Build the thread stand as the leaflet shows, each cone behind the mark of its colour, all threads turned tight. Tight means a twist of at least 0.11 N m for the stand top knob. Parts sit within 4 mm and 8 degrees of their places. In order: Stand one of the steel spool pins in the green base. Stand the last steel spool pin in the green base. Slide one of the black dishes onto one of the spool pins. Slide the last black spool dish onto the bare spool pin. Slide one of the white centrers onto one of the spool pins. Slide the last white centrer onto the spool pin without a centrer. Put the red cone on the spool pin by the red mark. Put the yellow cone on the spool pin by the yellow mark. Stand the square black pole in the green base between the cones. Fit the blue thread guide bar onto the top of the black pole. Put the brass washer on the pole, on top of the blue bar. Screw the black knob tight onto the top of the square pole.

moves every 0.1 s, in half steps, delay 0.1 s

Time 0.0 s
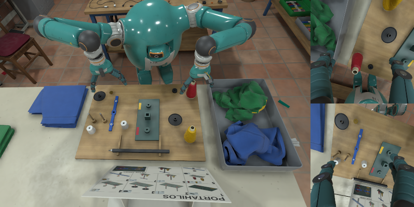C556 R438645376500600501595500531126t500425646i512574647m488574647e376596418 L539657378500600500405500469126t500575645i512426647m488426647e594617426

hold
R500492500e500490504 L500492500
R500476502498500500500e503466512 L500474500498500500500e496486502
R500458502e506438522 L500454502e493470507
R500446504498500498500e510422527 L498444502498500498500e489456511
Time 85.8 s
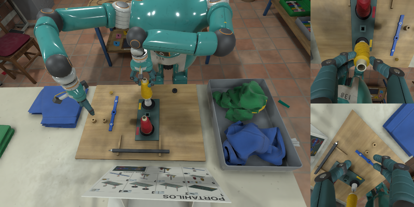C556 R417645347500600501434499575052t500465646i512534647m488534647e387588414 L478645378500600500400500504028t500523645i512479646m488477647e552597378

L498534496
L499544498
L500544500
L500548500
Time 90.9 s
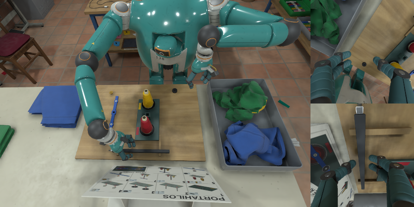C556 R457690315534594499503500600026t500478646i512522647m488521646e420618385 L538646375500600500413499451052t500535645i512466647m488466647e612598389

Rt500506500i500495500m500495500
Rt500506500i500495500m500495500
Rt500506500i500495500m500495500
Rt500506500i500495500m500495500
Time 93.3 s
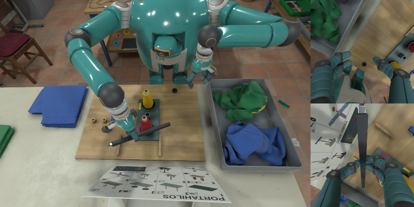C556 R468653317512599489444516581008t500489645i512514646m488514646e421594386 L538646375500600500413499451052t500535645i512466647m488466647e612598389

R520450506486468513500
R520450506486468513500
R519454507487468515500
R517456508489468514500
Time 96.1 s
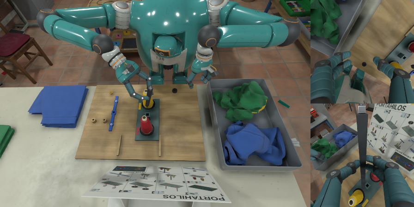C556 R482628348565563457435516425008t500489645i512514646m488513646e385590416 L538646375499600500413499451052t500535645i512466647m488466647e612598389

R485508516487468486500
R483508516485468487500
R483510516486466489500
R484510518486466489500
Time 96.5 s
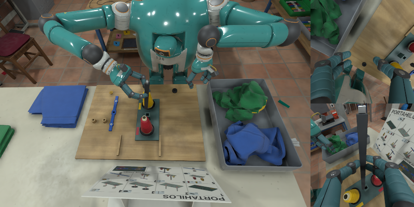C556 R479630352579552469456513411008t500489645i512514646m488513646e380599421 L538646375499600500413499451052t500535645i512466647m488466647e612598389

R486508517485466487500e489540509
R485508516484468485500
R487510515485468487500
R488512512487466486500
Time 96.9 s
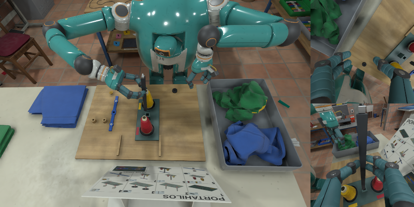C556 R477631356589542482477507403008t500489645i512514646m488513646e378605423 L538646375499600500413499451052t500535645i512466647m488466647e612598389

R490512511488468488500
R490518511490480492500 L500500500
R491522513494490496500e498532505
R495514509e498524505
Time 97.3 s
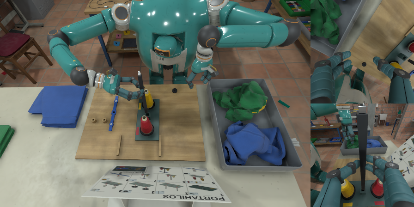C556 R474634359594534496496500400008t500489645i512514646m488513646e378615422 L538646375500600500413499451052t500535645i512466647m488466647e612598389

R499506503
hold
hold
R501506502
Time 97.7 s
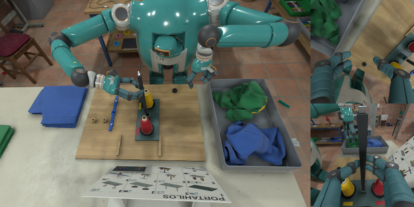C556 R474635360594534497497499400008t500489645i512514646m488513646e378618422 L538645375500600500413499451052t500535645i512466647m488466647e612598389

R503514501497500499500e501518502
R503518501e502526504
R503518501499502498500e502524504
R502514499e500520504
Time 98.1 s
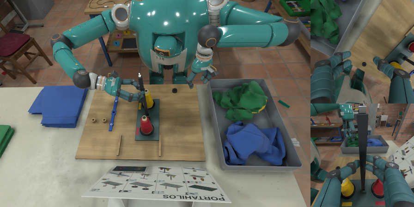C556 R475638360594534497497498400008t500489645i512514646m488513646e378621423 L538645375500600500413499451052t500535645i512466647m488466647e612598389

R500514500e501520502
R500512500e501518502
R500512500e503516501
R500508500
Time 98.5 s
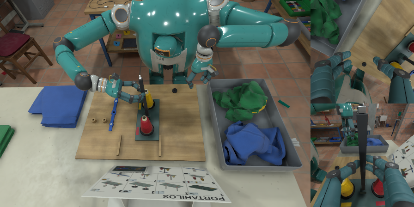C556 R475642360594533496496498400008t500489645i512514646m488513646e378625423 L538646375500600500413499451052t500535645i512466647m488466647e612598389

hold
hold
hold
R500518500e503518501
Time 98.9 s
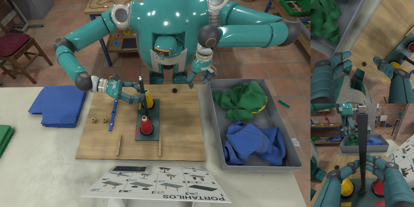C556 R475642360594533496496498400008t500489645i512514646m488513646e379626423 L538646375500600500413499451052t500535645i512466647m488466647e612598389

R500534500e506538504
R500534500
R500522500
hold
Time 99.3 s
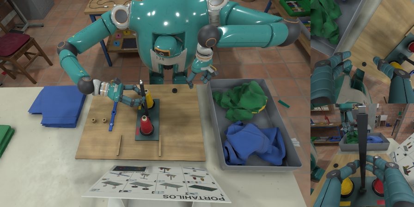C556 R475649360594533496497498400008t500489645i512514646m488513646e380632424 L538645375500600500413499451052t500535645i512466647m488466647e612598389

R500504500
R500500500
hold
Rt500516493i500485494m500485494
Rt500505498i500495498m500495498
Rt500499500i500501500m500501500
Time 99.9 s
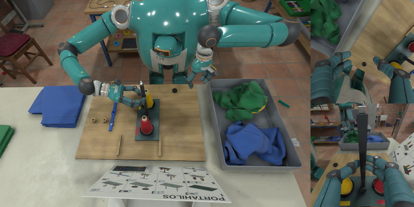C556 R475649360594533496497498400008t500488645i512514646m488513646e380633424 L538646375500600500413499451052t500535645i512466647m488466647e612598389

Rt500498500i500502500m500502500
Rt500498499i500503500m500503500
Rt500497500i500504500m500504500
Rt500487500i500512500m500512500
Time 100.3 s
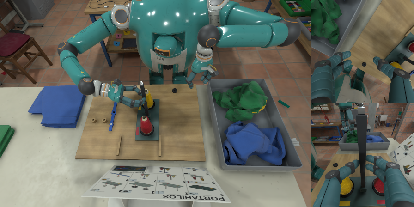C556 R475649360594533496497498400013t500485645i512516646m488516646e380633424 L538646375500600500413499451052t500535645i512466647m488466647e612598389

Ri500510500m500510500
Ri500507500
Rt500496500
hold
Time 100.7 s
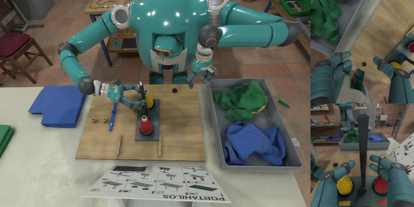C556 R475649360594533496497498400035t500474645i512526646m488526646e380633424 L538646375500600500413499451052t500535645i512466647m488466647e612598389

hold
R496498500
R477492502e495510513
R457486502e490508522
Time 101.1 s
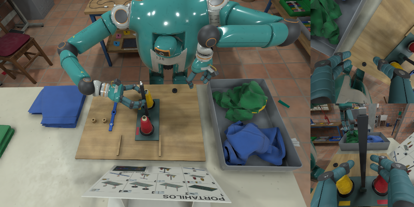C556 R475649360594533496497498400037t500472645i512527646m488527646e380632424 L538646375500600500413499451052t500535645i512466647m488466647e612598389

R451488503501504502500
R453488504505508506500
R462494509512516512500
R470496507517524514500
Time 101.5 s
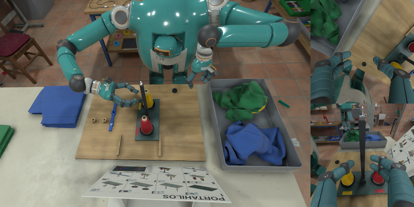C556 R465646361593536494494500400037t500472645i512527646m488527646e377631430 L538645375500600500413499451052t500535645i512466647m488466647e612598389

R475498507519526518500
R475498507519528518500
R476498509519528518500
R474502510520526519500
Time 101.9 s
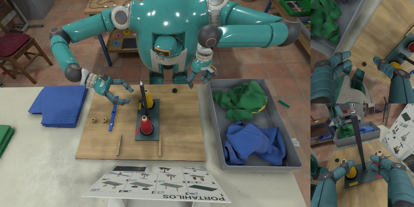C556 R459646362586548482474511404037t500472645i512527646m488527646e372618436 L538646375500600500413499451052t500535645i512466647m488466647e612598389

R474500510519526518500
R475500507519528518500
R475502507522528519500
R477500506521526517500
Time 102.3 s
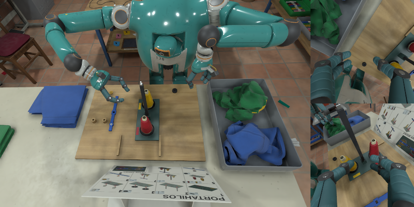C556 R453647364573563474453520414037t500472645i512527646m488527646e371606442 L538646375500600500413499451052t500535645i512466647m488466647e612598389

R479500507519526518500
R479500507520528519500
R477500506520528519500
R477502506520528519500
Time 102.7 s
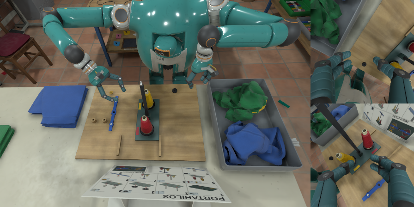C556 R448647365558576471434524429037t500472645i512527646m488527646e371599443 L538646375500600500413499451052t500535645i512466647m488466647e612598389

R477502506519528518500
R475502507521528517500
R473502508522526519500
R475502507520526519500
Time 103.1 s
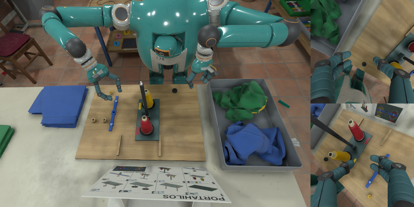C556 R442648367541587473418523448037t500472645i512527646m488527646e372598441 L538646375500600500413499451052t500535645i512466647m488466647e612598389

R478502506519528518500
R478502506519528518500
R478502504520528519500
R478502504520528519500
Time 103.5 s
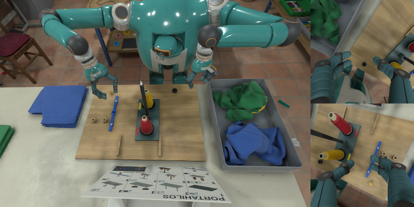C556 R435648369521596481405516472037t500472645i512527646m488527646e374599434 L538646375500600500413499451052t500535645i512466647m488466647e612598389

R480502505520526519500
R478502506520526519500
R478504506520528519500e514500467
R478504504519526518500e513494472
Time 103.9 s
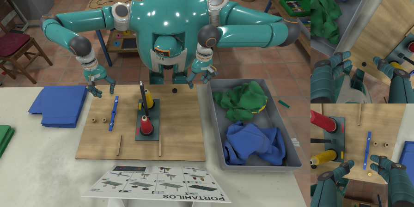C556 R430649370505600493400504493037t500472645i512527646m488527646e377600426 L538646375500600500413499451052t500535645i512466647m488466647e612598389

R486502502511516510500e510498482
hold
hold
hold
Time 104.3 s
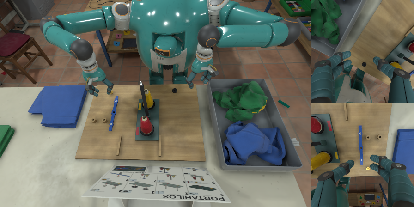C556 R427649371498600500400498504037t500472645i512527646m488527646e378600424 L538645375500600500413499451052t500535645i512466647m488466647e612597389

hold
Rt500493502i500507502m500507502
Rt500480505i500522504m500519504
Rt500463503i500532503m500535503
Rt500461498i500539498m500536499
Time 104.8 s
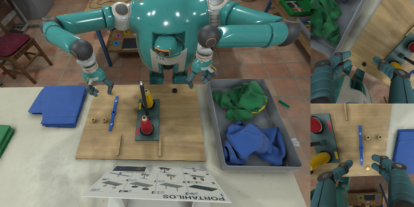C556 R427649371498600500400498503052t500465648i512535649m488534648e378600424 L538646375500600500413499451052t500535645i512466647m488466647e612598389

hold
Rt500486496i500516496m500516496
hold
Rm500505499
